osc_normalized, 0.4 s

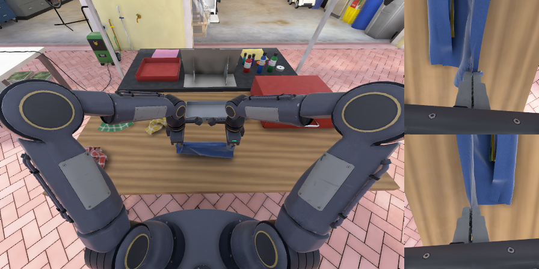R 434 -123 131, 0 0 -100, 100 0 0, 2. L 436 97 132, 0 0 -100, -100 -1 0, 1. Base. Head 0 52. Camera 48 0 693, 62 0 -78, 0 -100 0

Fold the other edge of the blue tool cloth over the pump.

[0.260, 0.002, 0.046, 0.000, 0.000, 0.000, 1.00, 0.257, 0.000, 0.045, 0.000, 0.000, 0.000, 1.00, 0.000, 0.000, 0.000, 0.000, 0.000]
